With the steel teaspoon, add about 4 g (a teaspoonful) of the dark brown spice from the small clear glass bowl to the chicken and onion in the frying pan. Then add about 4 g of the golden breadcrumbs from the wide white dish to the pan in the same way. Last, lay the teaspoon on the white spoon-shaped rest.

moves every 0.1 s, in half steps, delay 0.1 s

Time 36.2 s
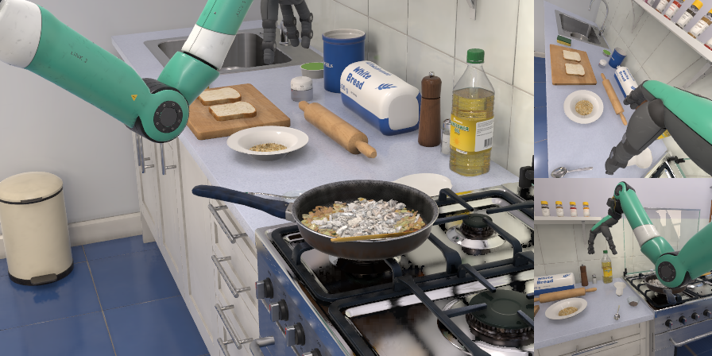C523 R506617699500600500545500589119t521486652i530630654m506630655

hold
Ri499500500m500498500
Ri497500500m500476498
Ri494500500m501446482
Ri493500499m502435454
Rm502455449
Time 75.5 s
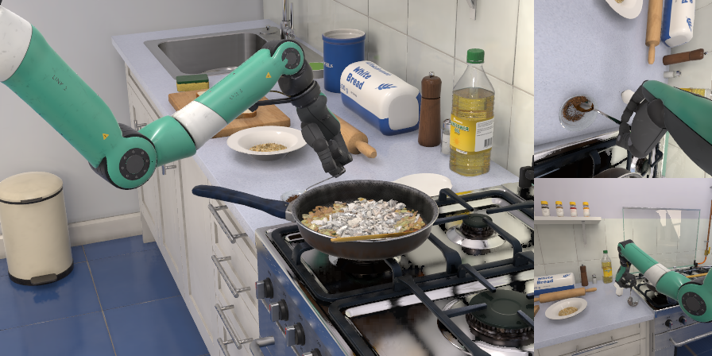C523 R531675664534578448539539583000t524545634i528566635m509555582

R506500499527484513500m500500502
R510506498526484519500
R514510497523486524500m500500502
R513514495522490528500
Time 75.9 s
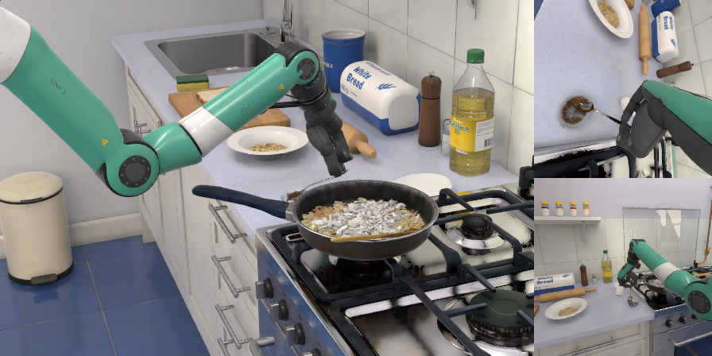C523 R533676665530590468525525594000t524545634i528566635m509555584

R513516495523492530500
R513512493526492527500
R511508492528494525500
R509506492529494523500
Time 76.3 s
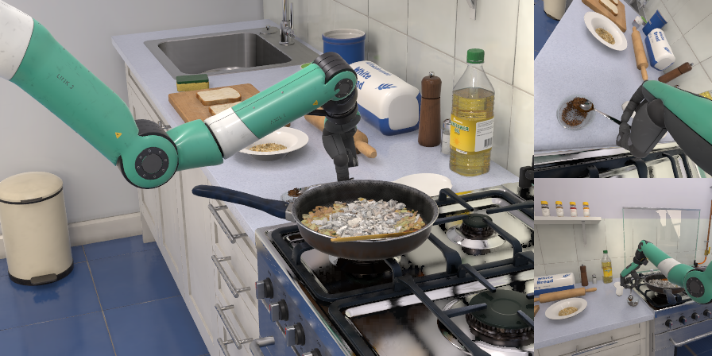C523 R535680664512598487514511598000t524545634i528566635m509555585

R509506494529494523500
R511506494526496525500
R511506496520498529500
R515498501504500530500
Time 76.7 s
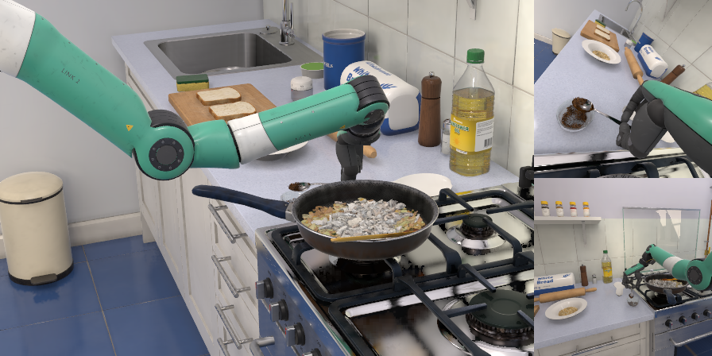C523 R536681664493599507510493599000t524545634i528566635m509555585

R520488508492502528500
R526468515490500522500
R528456519495500515500
R524458518500500508500
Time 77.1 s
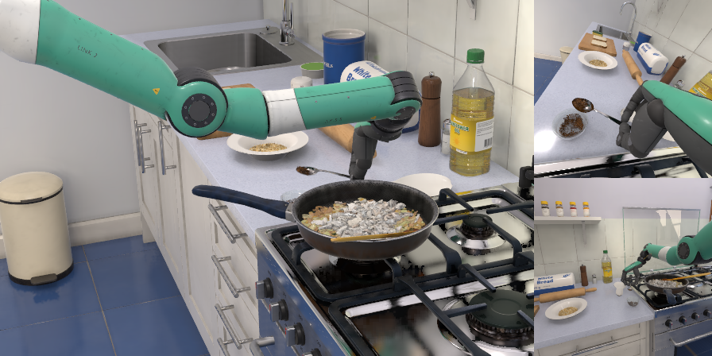C523 R540676666474596505511498599000t524545634i528566635m509555585

R517470513501500506500
R510484508
hold
hold
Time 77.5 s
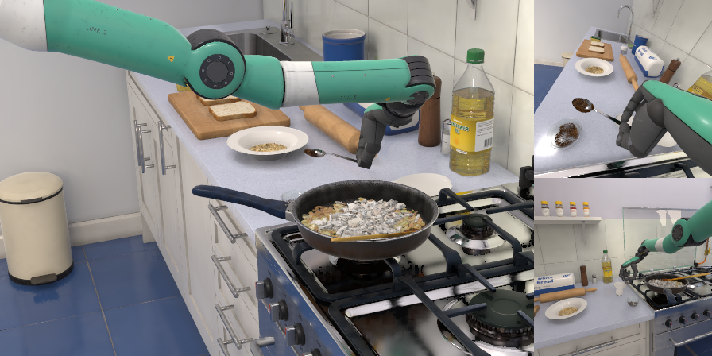C523 R543671668470595505511498599000t524545634i528566635m509555585

hold
hold
hold
R502492487493506497500
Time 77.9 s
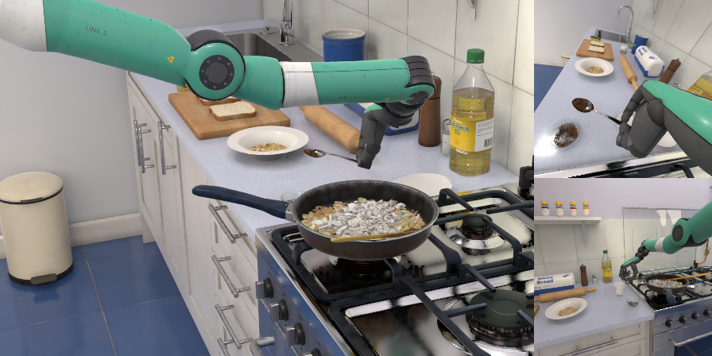C523 R543671668470595505511498599000t524545634i528566635m509555585

R503484473489512496500
R503480456484518493500t501505497i500499500
R505472444482524491500
R504470432482528491500
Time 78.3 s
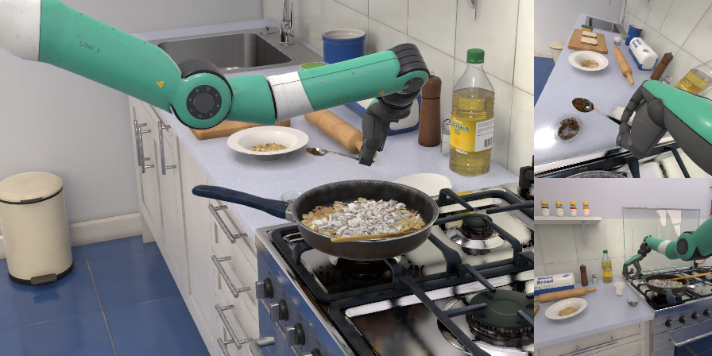C523 R544667661475597499523507597000t524545633i528566635m509555585

R507470423482528490500
R507472415482528490500
R506474409486528491500
R507480403488528490500
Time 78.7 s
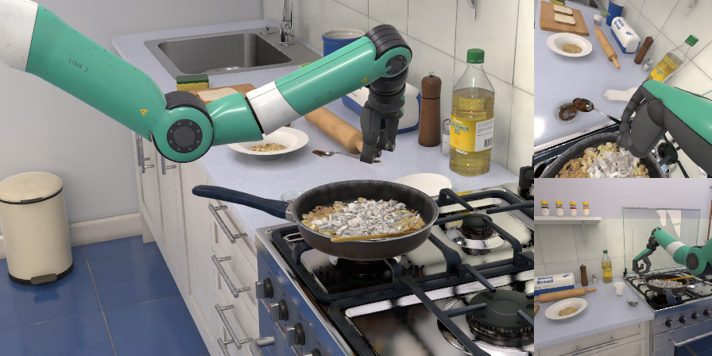C523 R546661643482598491544516588000t524546633i528567635m509555585

R508482400490528490500
R506484401492528489500
R504484399489526488500
R503480407487524484500
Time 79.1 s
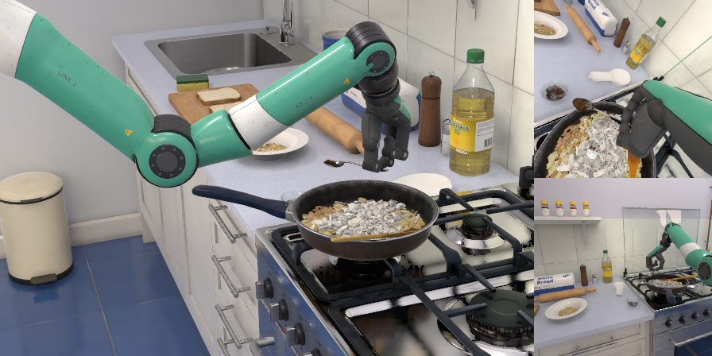C523 R547657620488599488564516575000t524546633i528567635m509555585

R504474420482520481500
R501472436477514478500
R501472453475508477500
R499474465474504475500
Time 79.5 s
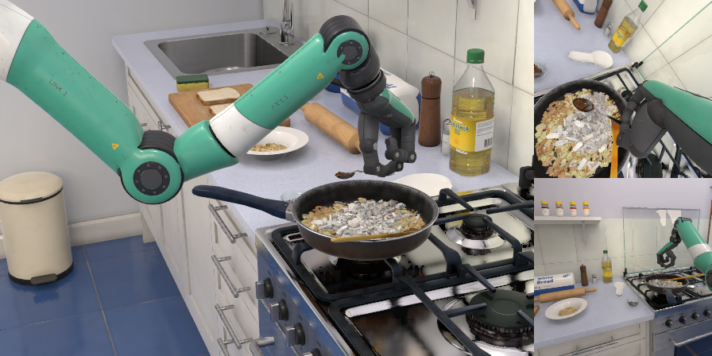C523 R548651603501597476576515563000t524546633i528567635m509555585

R497474476472502475500
R496474482472500475500
R495476487472500475500
R492478491473500477500
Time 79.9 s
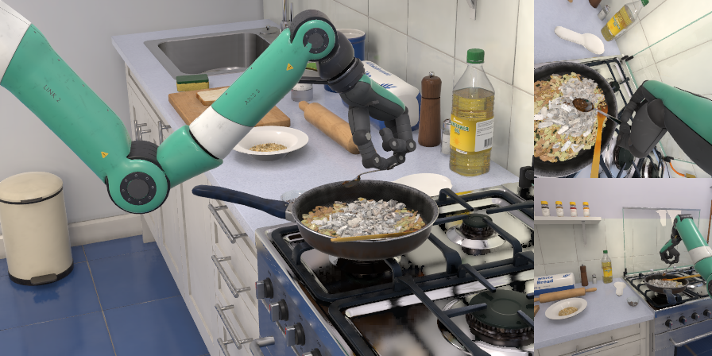C523 R548645597519588457580511559000t524546633i528567635m509555585

R489480496473500477500
R486482503472500475500
R484484510472500475500
R480484514473500477500
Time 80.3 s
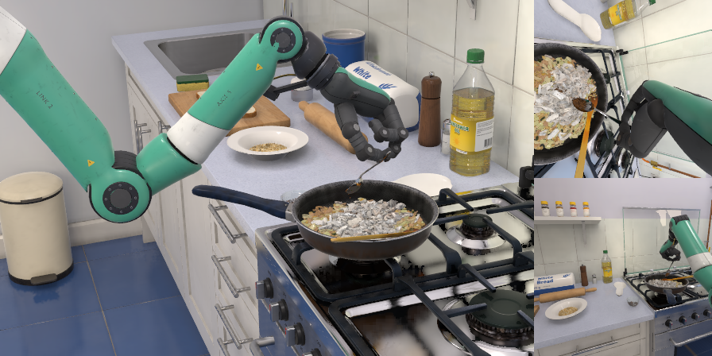C523 R545639596536570439582508557000t524546633i528567635m509555585

R479486517475500477500
R479490519474500475500
R478494521472500475500
R478496521472500475500
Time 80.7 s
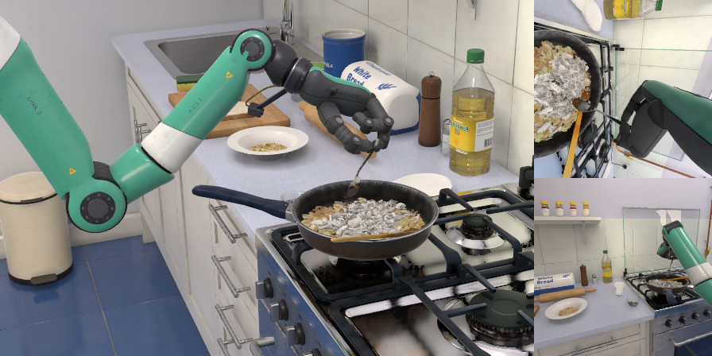C523 R542636599546552428583504555000t524546633i528567635m509555585

R477496519475500477500
R481498516480500482500
R486500513485500487500
R495502505490500492500
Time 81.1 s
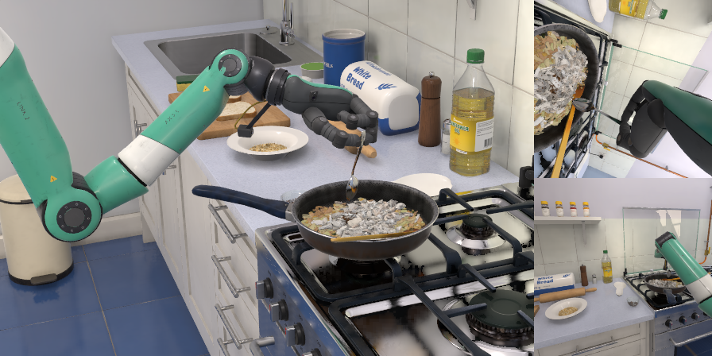C523 R537634602552532421584501555000t524546633i528567635m509555585

R498502502
R500500500
hold
hold
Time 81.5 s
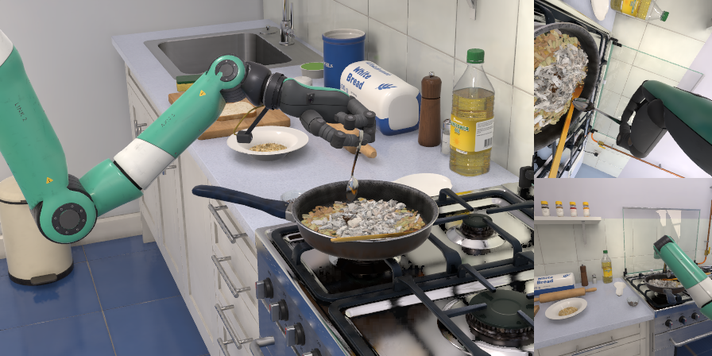C523 R537634603553528420584500555000t524546633i528567635m509555585

hold
hold
R498496513503496504500
R498494531507492507500
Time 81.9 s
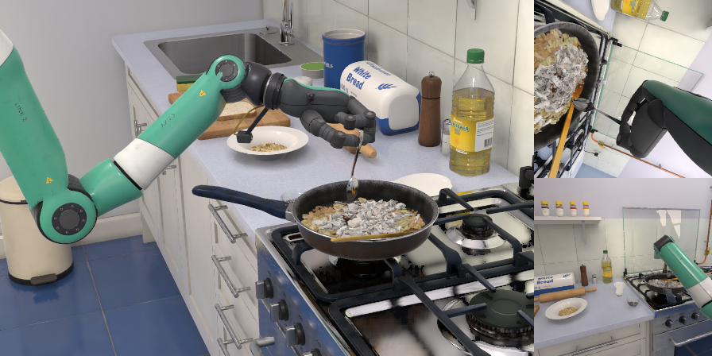C523 R537634603553528420583500555000t524546633i528567635m509555585

R495490554513488512500
R492490571516484517500
R492490581519482521500
R495494585517484523500
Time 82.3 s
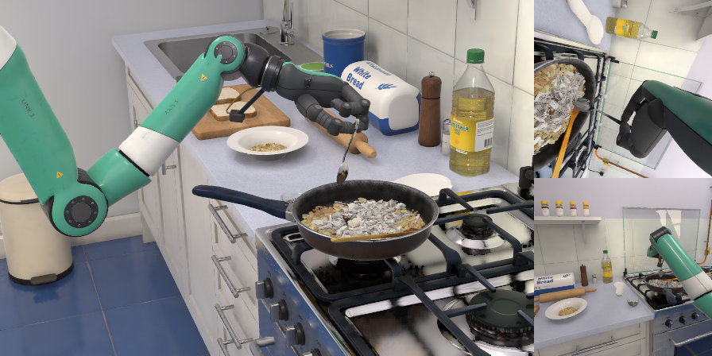C523 R536633617557541429577503564000t524546633i528567635m509555585

R494512581512494526500
R495530573506504529500
R496542560500514531500
R495548546494520530500
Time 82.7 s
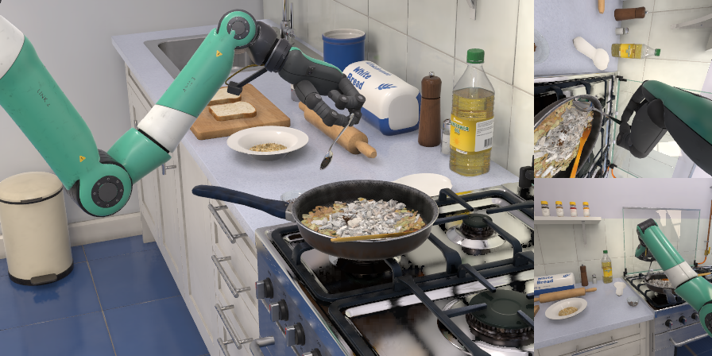C523 R534639635545558432575516564000t524546633i528567635m509555585

R495550538492522530500
R494552532492522528500
R494554530492522528500
R494554530490522529500
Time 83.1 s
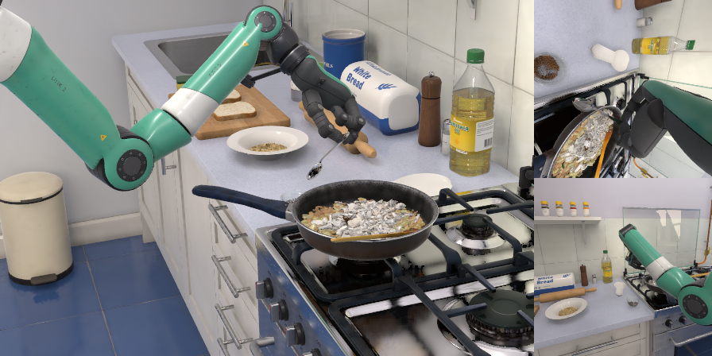C523 R532650641522560423579535550000t524546633i528567635m509555585

R492554530491522526500
R489556527491522526500
R492556520488522523500
R493556514487520517500
